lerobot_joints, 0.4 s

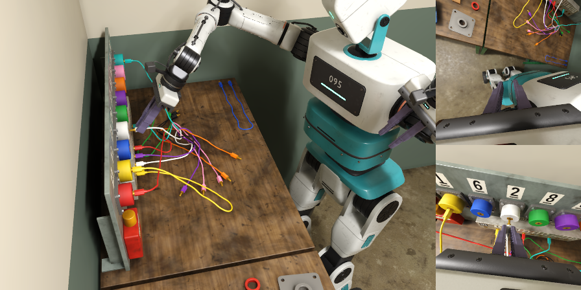R joints 114 43 -113 95 72 -69 72, 635 -278 213, 57 -17 -80, -28 -96 0, 12. L joints 134 86 -69 138 154 -101 77, 164 221 339, 3 -41 -91, 4 -91 41, 28. Torso joints 384. Base. Camera 896 660 953, -37 -66 -65, -87 49 0
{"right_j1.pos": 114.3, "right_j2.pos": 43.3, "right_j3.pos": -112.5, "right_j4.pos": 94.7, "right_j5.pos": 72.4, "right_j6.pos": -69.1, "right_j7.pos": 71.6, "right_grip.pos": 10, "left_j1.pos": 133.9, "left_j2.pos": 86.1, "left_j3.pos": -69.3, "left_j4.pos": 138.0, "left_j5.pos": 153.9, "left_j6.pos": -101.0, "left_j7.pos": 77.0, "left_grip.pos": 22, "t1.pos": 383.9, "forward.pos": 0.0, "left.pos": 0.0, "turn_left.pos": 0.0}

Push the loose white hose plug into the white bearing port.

{"right_j1.pos": 113.0, "right_j2.pos": 42.1, "right_j3.pos": -112.1, "right_j4.pos": 90.7, "right_j5.pos": 72.9, "right_j6.pos": -68.0, "right_j7.pos": 69.2, "right_grip.pos": 0, "left_j1.pos": 133.7, "left_j2.pos": 85.9, "left_j3.pos": -69.6, "left_j4.pos": 137.9, "left_j5.pos": 153.5, "left_j6.pos": -100.9, "left_j7.pos": 76.9, "left_grip.pos": 22, "t1.pos": 383.9, "forward.pos": 0.0, "left.pos": 0.0, "turn_left.pos": 0.0}
